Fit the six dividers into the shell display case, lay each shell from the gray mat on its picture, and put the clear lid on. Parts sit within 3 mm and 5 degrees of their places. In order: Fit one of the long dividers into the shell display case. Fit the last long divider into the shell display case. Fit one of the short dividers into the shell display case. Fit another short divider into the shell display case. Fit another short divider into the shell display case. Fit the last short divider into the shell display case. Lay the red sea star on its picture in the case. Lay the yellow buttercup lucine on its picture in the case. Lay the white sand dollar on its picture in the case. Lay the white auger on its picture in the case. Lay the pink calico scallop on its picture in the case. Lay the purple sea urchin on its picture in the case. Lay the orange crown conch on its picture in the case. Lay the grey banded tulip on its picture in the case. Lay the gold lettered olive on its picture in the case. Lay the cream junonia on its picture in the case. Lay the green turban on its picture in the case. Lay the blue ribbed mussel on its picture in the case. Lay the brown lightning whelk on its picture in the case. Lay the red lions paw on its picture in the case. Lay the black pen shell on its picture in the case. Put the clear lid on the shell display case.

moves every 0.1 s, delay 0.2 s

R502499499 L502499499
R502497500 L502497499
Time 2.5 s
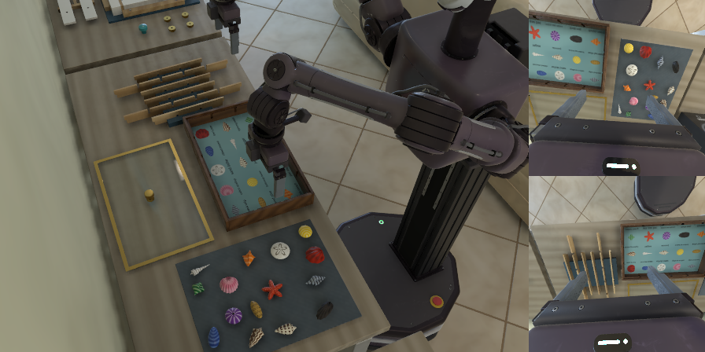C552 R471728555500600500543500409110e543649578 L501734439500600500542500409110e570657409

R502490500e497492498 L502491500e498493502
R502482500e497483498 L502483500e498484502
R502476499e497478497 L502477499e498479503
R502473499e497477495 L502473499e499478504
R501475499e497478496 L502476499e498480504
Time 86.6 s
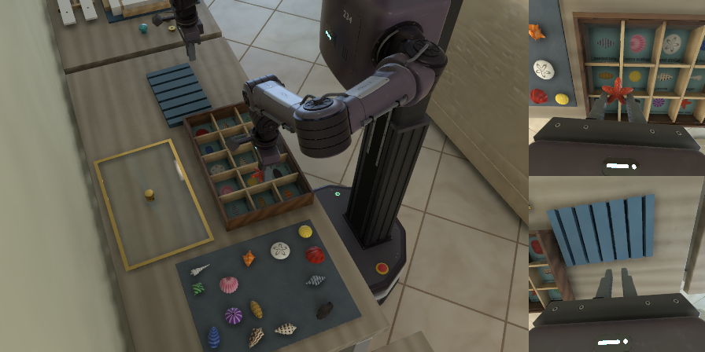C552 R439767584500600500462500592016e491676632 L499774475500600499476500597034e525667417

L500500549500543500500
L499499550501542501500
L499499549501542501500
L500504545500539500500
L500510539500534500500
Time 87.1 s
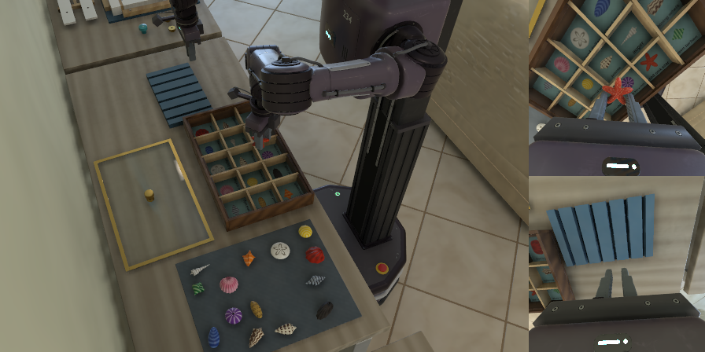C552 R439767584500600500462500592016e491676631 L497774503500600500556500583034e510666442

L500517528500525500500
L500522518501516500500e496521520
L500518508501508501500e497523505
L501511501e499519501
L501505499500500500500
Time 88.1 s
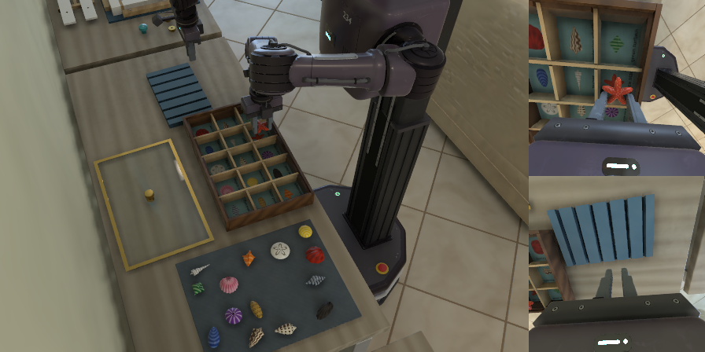C552 R439767584500600500461500592016e491677632 L496785523500600500593500538034e505675462

hold
hold
hold
Le499503499
hold
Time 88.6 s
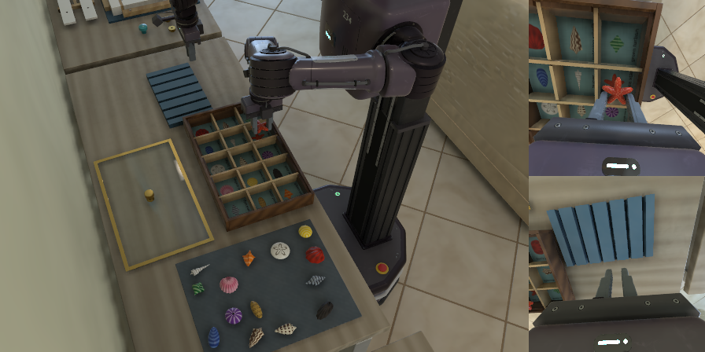C552 R439767584500600500462500592016e491677631 L496785523500600500593500538034e505676461

Le500505499
hold
hold
hold
L501503499e500507500
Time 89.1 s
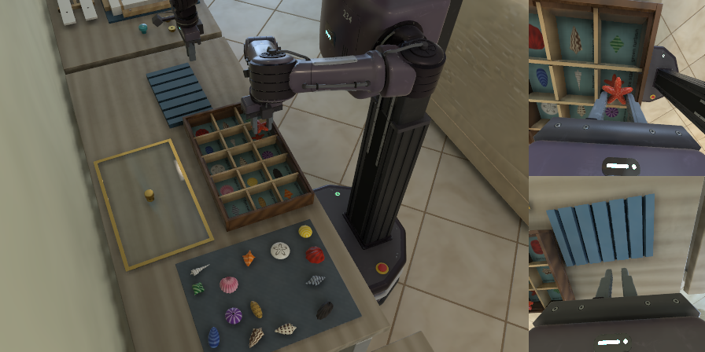C552 R439767584500600500462500592016e491676631 L496785523500600500593500538034e505678460

L501508498e501514497
L502513498e501518498
L502516498e501516500
L501516499e501514502
L501513500e502515500
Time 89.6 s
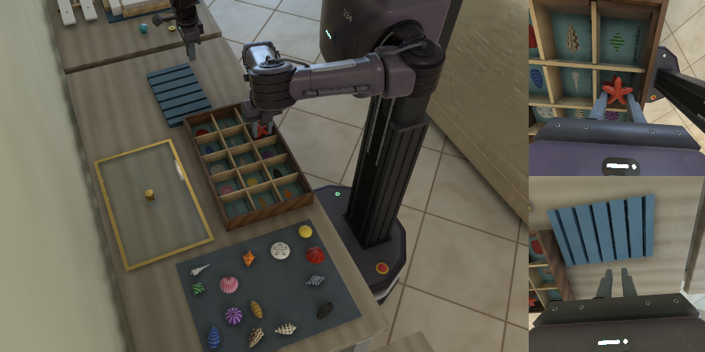C552 R439768584500600500462500592016e491676631 L496790523500600500593500538034e505683459

L501509500e502514499
L501504499500500501504e502510498
L501501499
hold
hold
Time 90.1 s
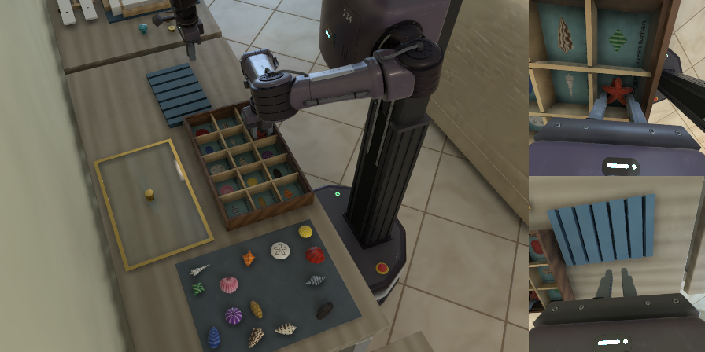C552 R439767584500600500462500592016e491676631 L496795523499600500593501538034e506690458

hold
hold
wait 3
L501492500
L501482500
L502472499
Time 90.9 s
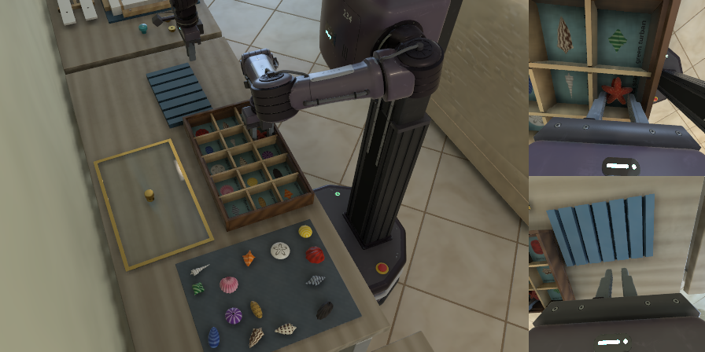C552 R439767584500600500462500592016e491676631 L496795523499600500593501538038e506691458

L502466498
L504466491
L508471482500500499514
Re499500499 L513481467e506475471
L518491453500500500500e511475459
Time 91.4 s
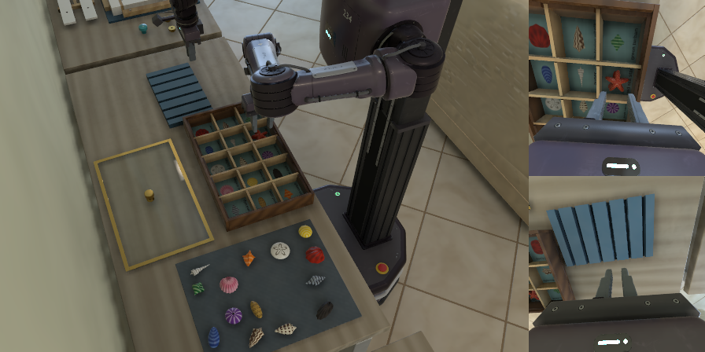C552 R439767584500600500462500592016e491676631 L496780521499600500593501538038e506682454

L521496444e518485450
L522499441e524491448
L522500441e531497446
L522500441e538499446
L523500440
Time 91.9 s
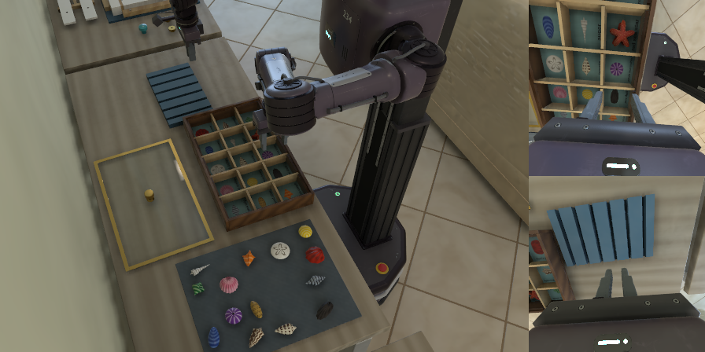C552 R439767584500600500462500592016e491676631 L506775496499600500593501538052e515673430

L522500441
L522500441
L522500442
L520503448e568511470
L517507455e561518480
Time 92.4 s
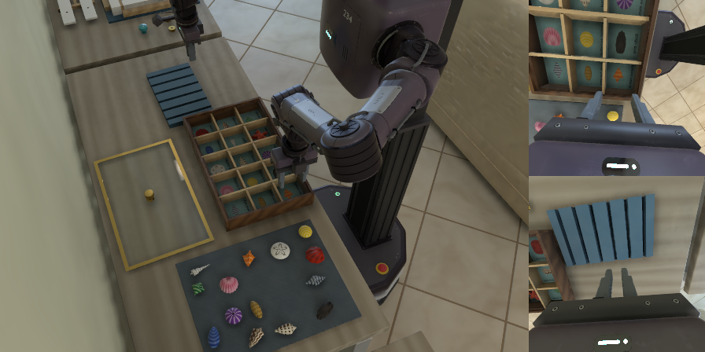C552 R439767584500600500462500592016e491676631 L518775463499600500593500538052e543671402

L513512466
L508516479
L503514490e509510499
L501510497e501509500
Le498504500
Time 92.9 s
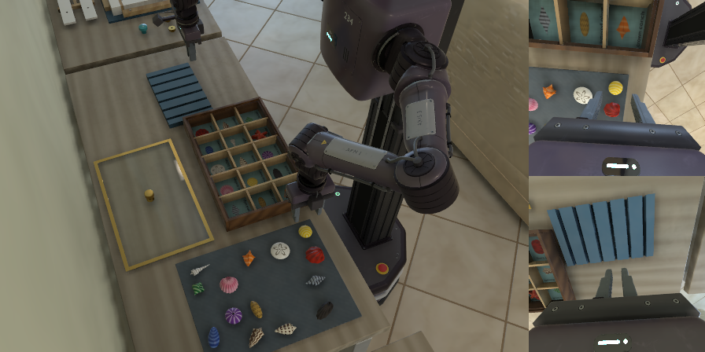C552 R439767584500600500462500592016e491677631 L527780442500600500593500538052e571676393

hold
hold
hold
Re499505499 L501505499500504500500e499505499
L501511498500509500500
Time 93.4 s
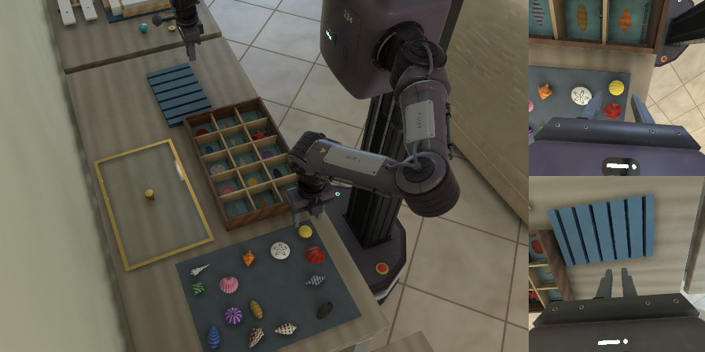C552 R439767584500600500462500592016e491676631 L527782441500600500593500538052e572679393

L501516498500511500500
L500520499500510500500
L501521499500506500500
L501518500
L501512500
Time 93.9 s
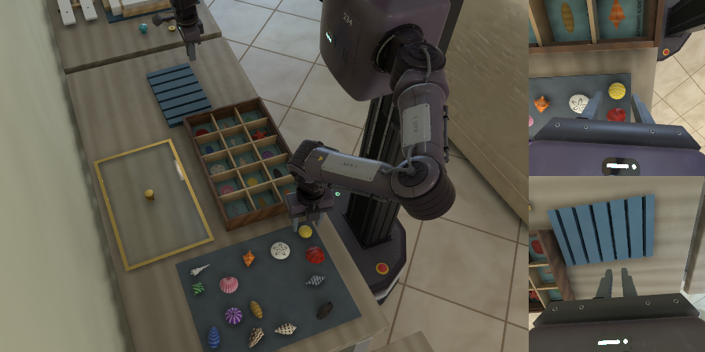C552 R439767584500600500462500592016e491677632 L527790440500600500597500524052e570682393

L501507500
hold
hold
L501499500500500500480
hold
